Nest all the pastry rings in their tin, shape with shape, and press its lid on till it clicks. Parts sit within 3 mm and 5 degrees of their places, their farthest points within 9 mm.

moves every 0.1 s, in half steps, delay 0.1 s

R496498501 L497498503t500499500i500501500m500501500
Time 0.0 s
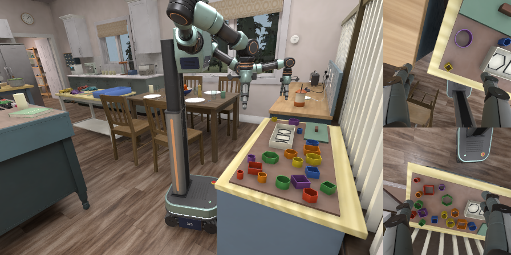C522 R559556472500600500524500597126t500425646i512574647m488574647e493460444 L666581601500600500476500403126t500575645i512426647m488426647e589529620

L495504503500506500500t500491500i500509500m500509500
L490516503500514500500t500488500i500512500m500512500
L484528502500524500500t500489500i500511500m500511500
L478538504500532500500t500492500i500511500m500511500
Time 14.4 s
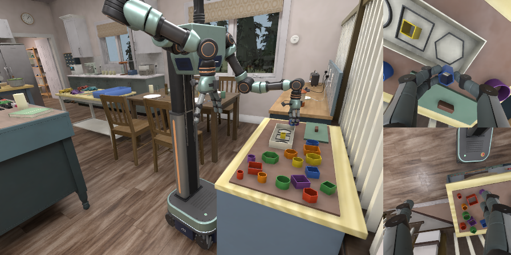C522 R513555431500600500563500577126t500425646i512574647m488574647e443460435 L651610544501600500504500600021t500519645i512482646m488480646e587558592

L463512510501490502500t500493498i500505499m500508498
L486510504t500494498i500503499m500507498
L497508503
hold
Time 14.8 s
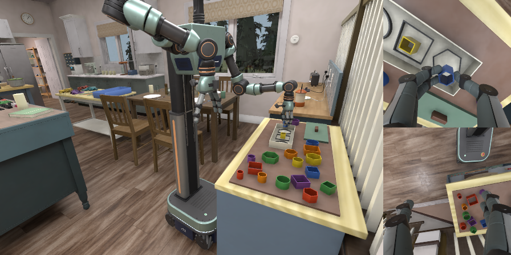C522 R513555431500600500563500577126t500425646i512574647m488574647e443460435 L647612545500600500499500600021t500520645i512482646m488480646e584559593

hold
hold
L499512502498508501500
L501528502496514501500
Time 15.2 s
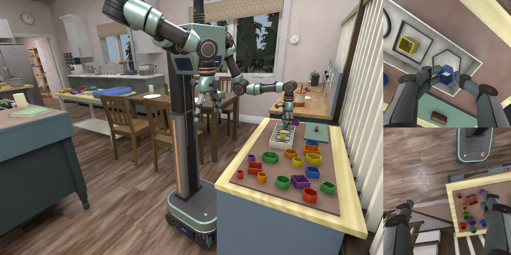C522 R513555431500600500563500577126t500425646i512574647m488574647e443460435 L647613545500600500500500600021t500519645i512482646m488480646e584559594

L501540504497514503500
L501538504498512501500
L499528502
L498518501
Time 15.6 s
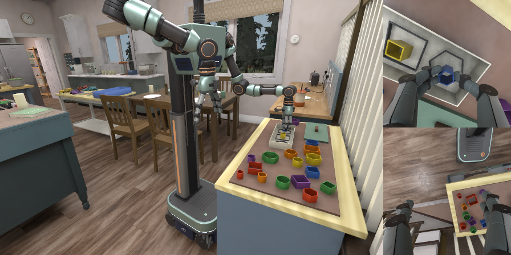C522 R513555431500600500563500577126t500425646i512574647m488574647e443460435 L647621545499600498510502599021t500519645i512482646m488480646e583559593

L498508501
hold
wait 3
L500502500
hold
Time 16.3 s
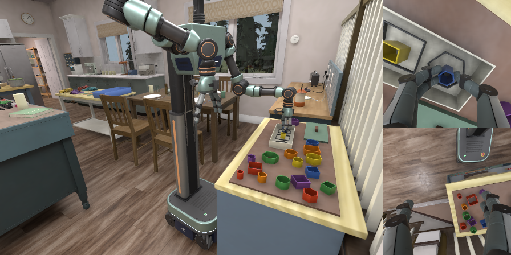C522 R513555431500600500563500577126t500425646i512574647m488574647e443460435 L647622545499600498510502600021t500519645i512482646m488480646e583560593

hold
L499500502t500492498i500504499m500508498
Lt500491497i500505498m500509497
Lt500493498i500504499m500507498
Lt500498499i500501499m500502499
Lt500501500i500499500m500499500
L499498502t500502500i500498500m500498500
Lt500504500i500496500m500497500
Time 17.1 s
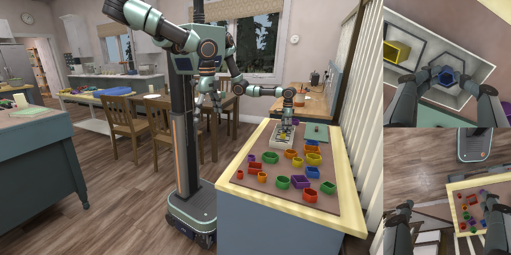C522 R513555431500600500563500577126t500425646i512574647m488574647e443460435 L647622545499600498510502600023t500520645i512482646m488479646e583560593

Lt500505500i500495500m500496500
L501492502t500512500i500487500m500489500
L496464501502492499500
L490436501503484497500
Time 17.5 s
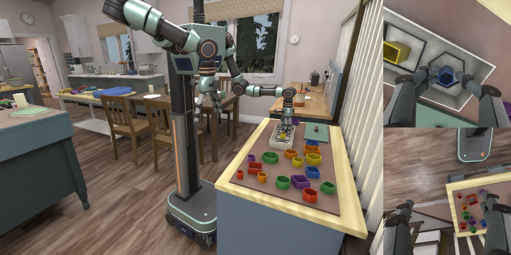C522 R513555431500600500563500577126t500425646i512574647m488574647e443460435 L647622545499600498510502600034t500526645i512476646m488474646e583560593

L487442499501474498500i500496500
L487468497500466500500
L485490498501462502500t500501501i500499501
L485496498501462502500
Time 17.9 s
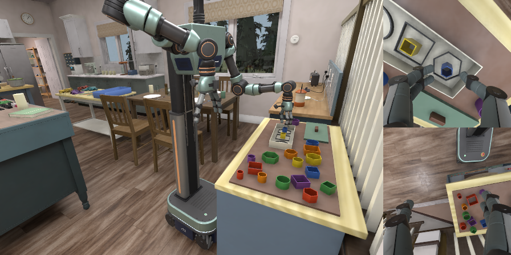C522 R513555431500600500563500577126t500425646i512574647m488574647e443460435 L645612544501600499493501600049t500534645i512468646m488467646e582560594

L483498498500462500500
L484500500500464500500
L484500500500462500500
L489498499500466500500
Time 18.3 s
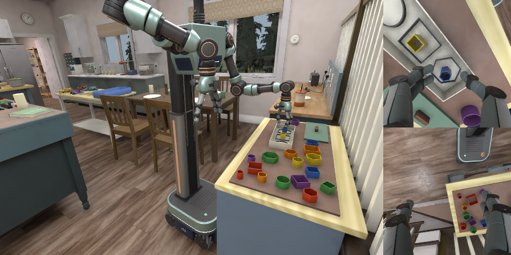C522 R513555431500600500563500577126t500425646i512574647m488574647e443460435 L641612544500600500466500594051t500534646i512467647m488467646e579561594

L494498500500478500500
L498498501500492500500
hold
hold
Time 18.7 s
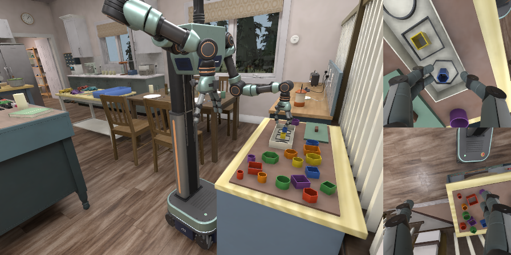C522 R513555431500600500563500577126t500425646i512574647m488574647e443460435 L640612543500600500451500587051t500534646i512467647m488467646e578561593

B500497496
B498487486
B496473471
B494459457
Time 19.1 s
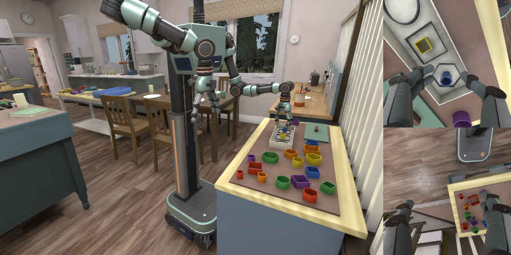C522 R509555430499600500565501576126t500425646i512574647m488574647e439460435 L638613538500600499453500588051t500534646i512467647m488467646e577561591

B493448445
L488494493 B491440436
B490437432
B489437432
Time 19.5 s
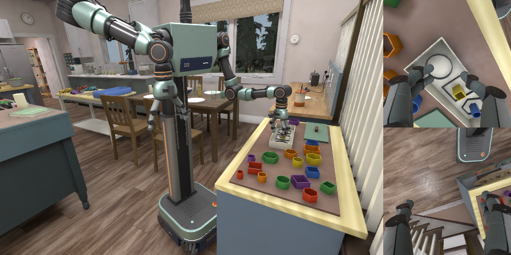C522 R463556413500600501578499562126t500425646i512574647m488574647e395461432 L611612496500600500471500596051t500534646i512467647m488467646e561561558

B489440434
B491448442
B493458453
B496469466
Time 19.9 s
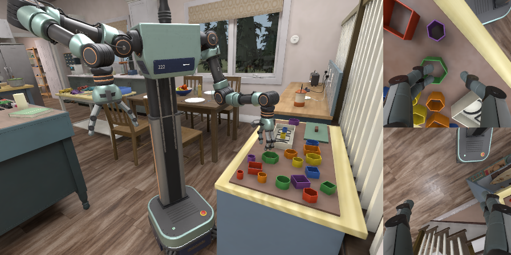C522 R425556408501600500587499549126t500425646i512574647m488574647e364460436 L583612467501600500486500599051t500534646i512467647m488467646e546561539

B498484482
hold
hold
hold
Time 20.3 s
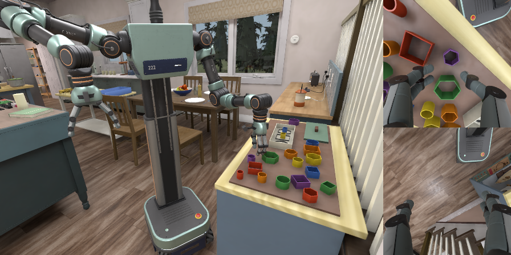C522 R413556408500600500589499545126t500425646i512574647m488574647e351459439 L575612459500600500490500600051t500534646i512467647m488467646e539561530

hold
hold
hold
hold
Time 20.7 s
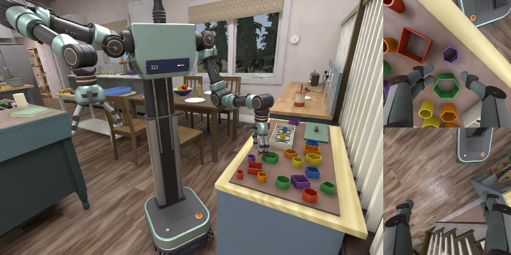C522 R414555408500600500589500545126t500425646i512574647m488574647e351460440 L576612459500600500490500600051t500534646i512467647m488467646e539561530

hold
hold
hold
L485498504500488500500
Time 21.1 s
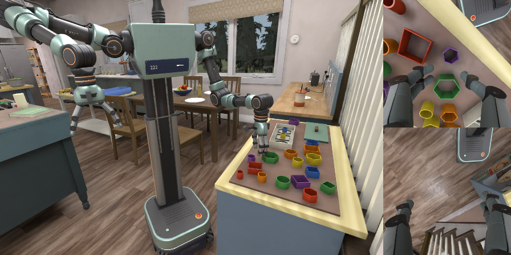C522 R414555408500600500589500545126t500425646i512574647m488574647e351460440 L576612459500600500490500600051t500534646i512467647m488467646e539561530

L470498506500476500500
L465508507500472500500
L469518506500474500500
L481518505500484500500
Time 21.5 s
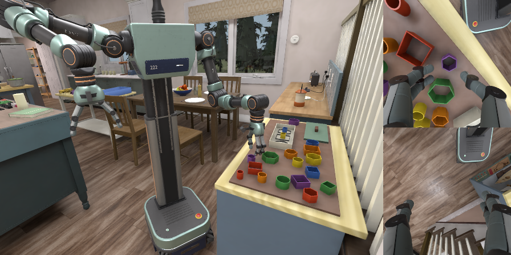C522 R414556408500600500589500545126t500425646i512574647m488574647e351460440 L569614460500600500473500596051t500534646i512467647m488467646e534563531

L493510504
hold
hold
hold
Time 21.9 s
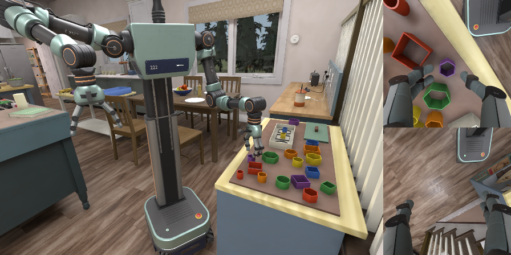C522 R414555408500600500589500545126t500425646i512574647m488574647e351460440 L568615460500600500471500596051t500534646i512467647m488467646e532563531

L501518502t500495500i500505500m500504500
L499536502t500488500i500512500m500512500
L499540502
L501530502t500496499i500503499m500503500
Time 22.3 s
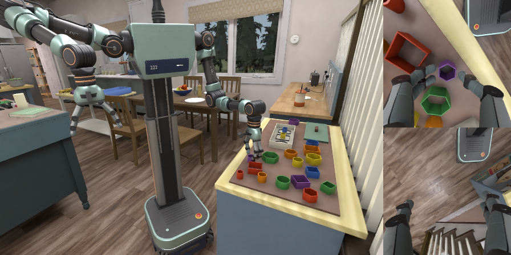C522 R414555408500600500589500545126t500425646i512574647m488574647e351460440 L568621460500600500471500596034t500526646i512475647m488475647e532563531

L501516504t500493498i500505499m500504499
L501508502t500489496i500508497m500507498
L501500502
L501496502t500489497i500509498m500508498
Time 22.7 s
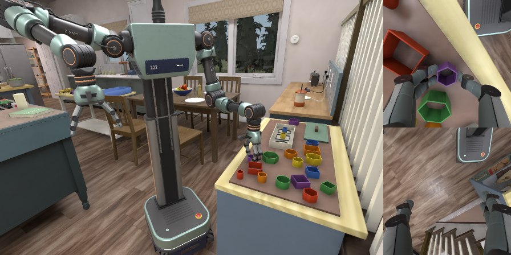C522 R414555408500600500589500545126t500425646i512574647m488574647e351460440 L568623460500600500471500596031t500524645i512476646m488476646e531563531

L501484502
L501466504500498500500t500490497
L503442505500492500500
L509430512500484500500t500493499i500506499m500505499
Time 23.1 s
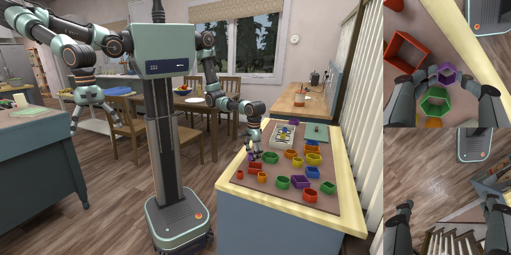C522 R414556408500600500589500545126t500425646i512574647m488574647e351460439 L568619460500600500470500595031t500524645i512476646m488476646e532563531

L526444528500482500500
L544472549501482502500t500492498i500507499m500506499
L563490568501482502500i500507498
L577496581500480500500t500493497i500506498
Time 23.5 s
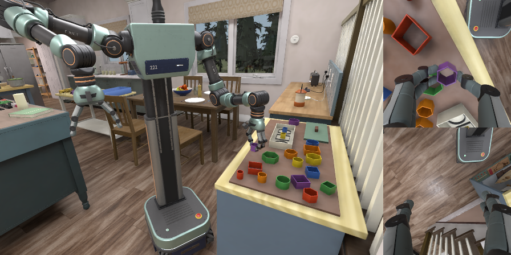C522 R414556408500600500589500545126t500425646i512574647m488574647e351460440 L574609467500600500458500591032t500524646i512476647m488476646e539562537

L581500589500480500500
L578500587498482501500t500493498
L578498585500482500500
L580498585500482500500
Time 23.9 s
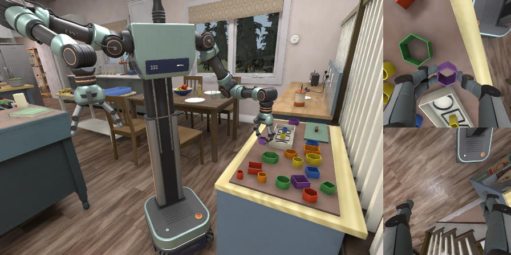C522 R414555408500600500589500545126t500425646i512574647m488574647e351460440 L593609487500600500444500583032t500525645i512476646m488476647e560550559

L580498585500482500500
L578498585500482500500
L578498585500482500500
L580498587500482500500
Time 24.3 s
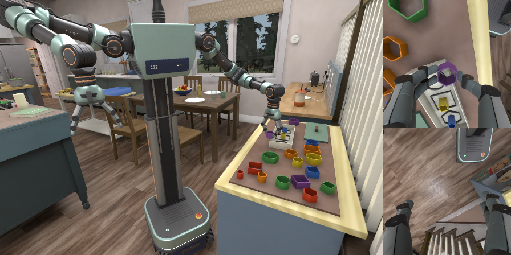C522 R414555408500600500589500545126t500425646i512574647m488574647e351460439 L609609505500600500434500575032t500525645i512476646m488476646e573533573

L580498585500482500500
L578498585500482500500
L578500585499482498500
L579498589499482498500
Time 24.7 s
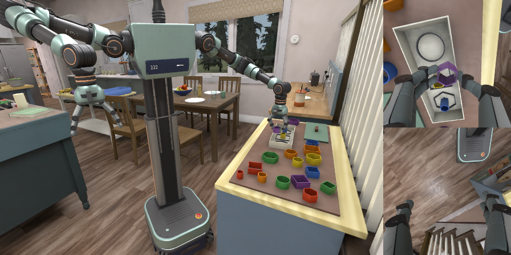C522 R414555408500600500589500545126t500425646i512574647m488574647e351460439 L624609520499600500426499567032t500525645i512476646m488476647e579521577

L578498587500482500500
L578498585500482500500
L569506575500482500500
L555512562501482498500
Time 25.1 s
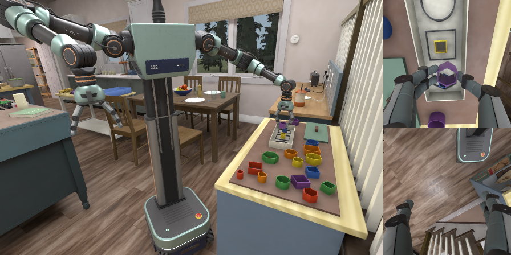C522 R414555408500600500589500545126t500425646i512574647m488574647e351460439 L640610537500600500418500557032t500525645i512476646m488476646e582515578

L536514542501486498500t500491498i500507499m500507498
L519510524501490498500t500490497i500508498
L504506509500496500500t500493498i500506499m500505498
L499504502
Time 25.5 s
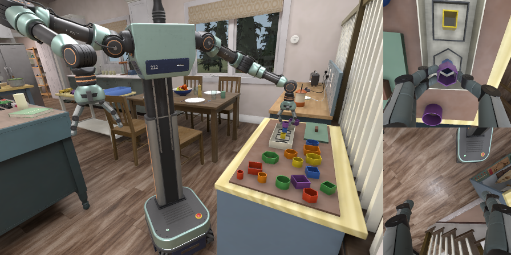C522 R414555408500600500589500545126t500425646i512574647m488574647e351460439 L647612545500600500413500549031t500524645i512476647m488476646e581520574

hold
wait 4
L498496501
hold
hold
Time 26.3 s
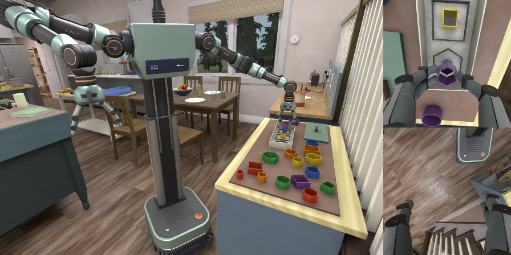C522 R414555408500600500589500545126t500425646i512574647m488574647e351460439 L647613545500600500413500549032t500525645i512476647m488476646e581521574

hold
L498498501498496501500
L499500502495492503500
L499504502495490503500
L499508502
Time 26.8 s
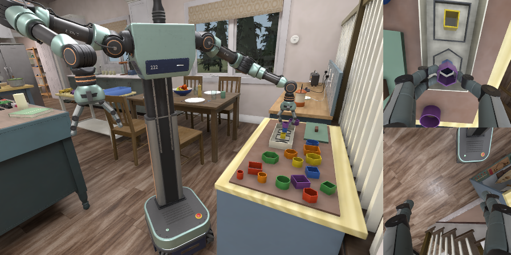C522 R414555408500600500589500545126t500425646i512574647m488574647e351460439 L647613545498600497411500545032t500525645i512476647m488476646e581521573

L499510502
L498510501
L498510501500502500500
L498508501
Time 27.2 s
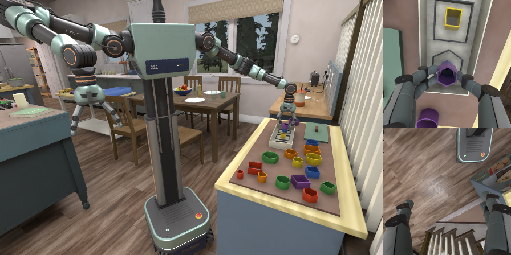C522 R414555408500600500589500545126t500425646i512574647m488574647e351460439 L647616545498600497410499544032t500525645i512476647m488476646e581523572

L496510501500502500500
L497510503500502500500
L499510502
L499508502500502500500
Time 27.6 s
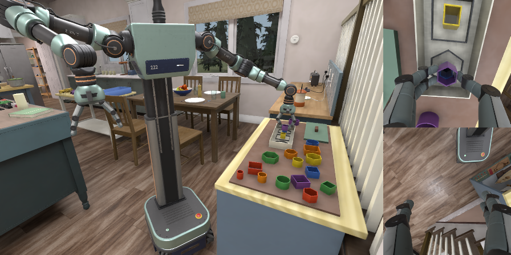C522 R414555408500600500589500545126t500425646i512574647m488574647e351460439 L647618545498600497411499546032t500525645i512476647m488476646e580526569

L496510501
L498510501
L498510501
L498510501
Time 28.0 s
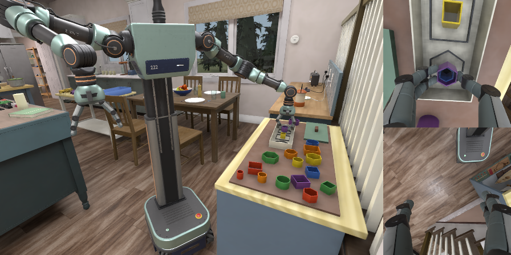C522 R414555408500600500589500545126t500425646i512574647m488574647e351460439 L647621545497600497412499547032t500525645i512476647m488476646e580527568

L498508501
hold
hold
hold
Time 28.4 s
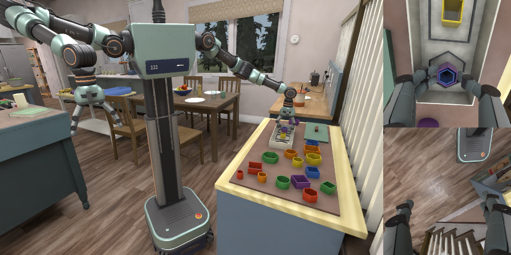C522 R414555408500600500589500545126t500425646i512574647m488574647e351460439 L647622545498600497412499547032t500525645i512476647m488476646e580529566

Lt500496499i500504499m500503499
L499500502t500499500i500501500m500501500
Lt500501500i500499500m500499500
Lt500502500i500497500m500497500
L499498502t500504500i500496500m500496500
L501490502499500498500t500507500i500493500m500493500
L501454502503500495500t500507500i500493500
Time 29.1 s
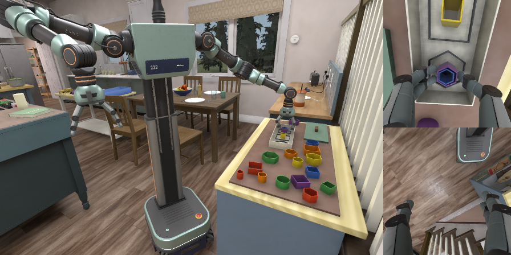C522 R414555408500600500589500545126t500425646i512574647m488574647e351460439 L647622545498600497412499547038t500528646i512473647m488473646e580529566

L498426501505500495500
L496438499t500503500m500497501
hold
L498496501501500502500m500499500
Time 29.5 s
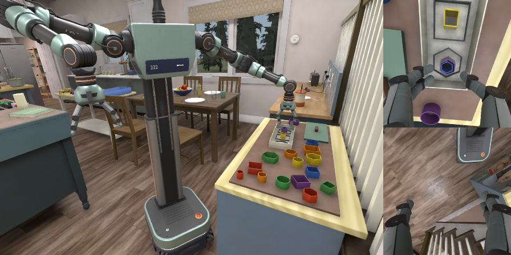C522 R414555408500600500589500545126t500425646i512574647m488574647e351460439 L647612545500600499412501547051t500534646i512467647m488467647e581519575

hold
hold
hold
hold
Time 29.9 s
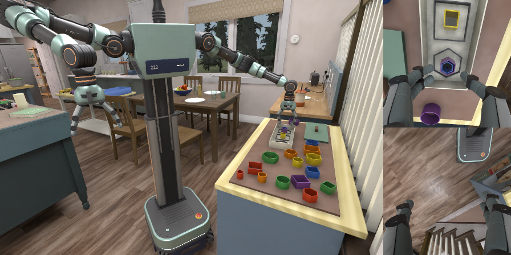C522 R415555408500600500589500545126t500425646i512574647m488574647e351460439 L647612545500600500412500547051t500534646i512467647m488467646e581519574

hold
L496498501
L496498501
hold
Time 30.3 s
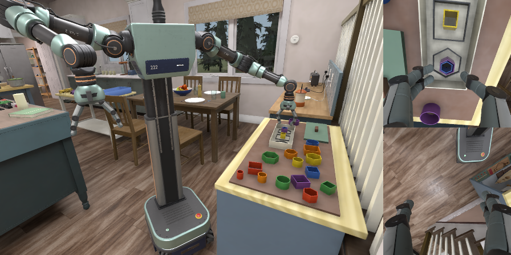C522 R414555408500600500589500545126t500425646i512574647m488574647e351460439 L647612545500600500412500547051t500534646i512467647m488467646e581519574

hold
B500500499
B504499493
B510497480
B518494465
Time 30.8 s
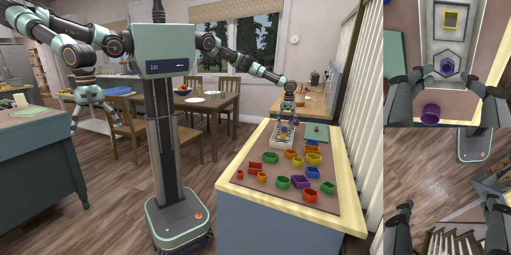C522 R414555408500600500590500545126t500425646i512574647m488574647e351460440 L647612544500600500412500547051t500534646i512467647m488467646e582519573

B525492452
B531490442
B535487431
B537486426
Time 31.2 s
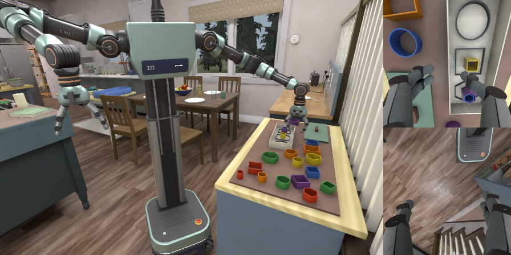C522 R397555404500600500595500530126t500425646i512574647m488574647e338460446 L648612502500600500420500560051t500535646i512467647m488467646e589519536

B538486423
B539486423
B538486424
B534488433
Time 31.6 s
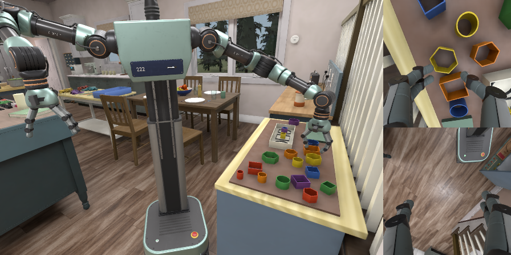C522 R375555403500600500599500511126t500425646i512574647m488574647e326460454 L640612450500600500433500575051t500535646i512467647m488467646e589519501

B529490441
B524492451
B518494464
B511497479
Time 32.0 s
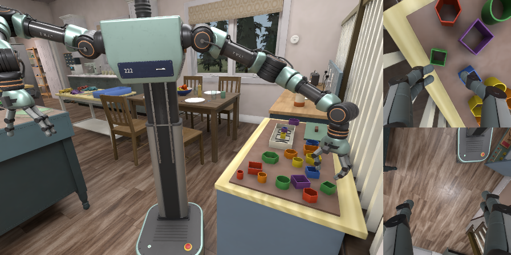C522 R355556405500600500600500494126t500425646i512574647m488574647e316460465 L625612405500600501447499585051t500535646i512467647m488467646e584519465

hold
hold
hold
hold
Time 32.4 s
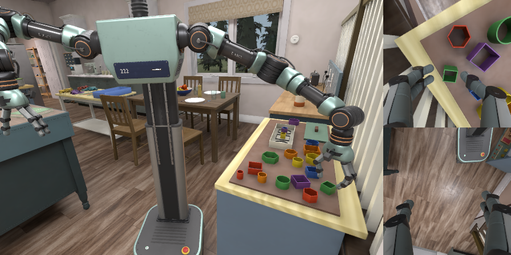C522 R351556406500600500600500490126t500425646i512574647m488574647e314460467 L620612397500600500451500587051t500535646i512467647m488467646e582519457

hold
hold
L510508514500508500500
L522518529500516500500
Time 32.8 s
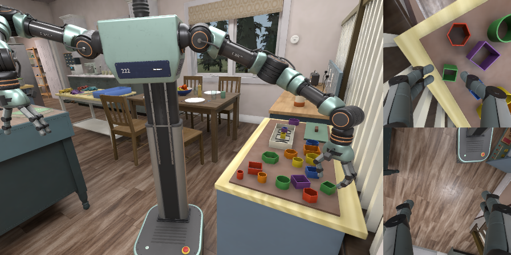C522 R351555406500600500600500490126t500425646i512574647m488574647e315459467 L621612397500600500451500587051t500535646i512467647m488467646e582519457

L522518527500514500500
L510510514
hold
hold
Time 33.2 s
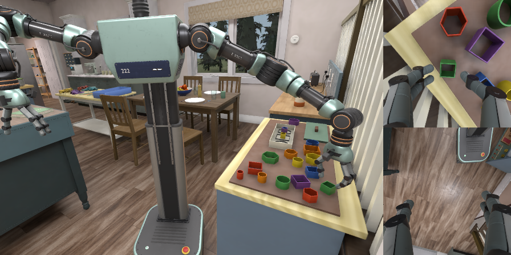C522 R351555407500600500600500490126t500425646i512574647m488574647e315460467 L624615401500600500458500591051t500535646i512467647m488467646e581521457

hold
hold
L501516502t500496500i500504500m500504500
L501534502t500488500i500512500m500512500
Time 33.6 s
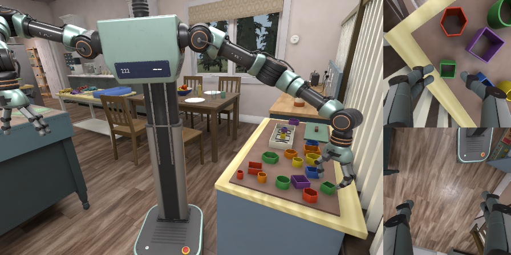C522 R351555406500600500600500490126t500425646i512574647m488574647e315460467 L624615401500600500458499591051t500535646i512467647m488467646e581521457

L496540501498502501500t500488500
L498530501t500497499i500503499m500502500
L499516502499500498500t500494498i500505498m500504499
L499506502t500490497i500507498m500506498
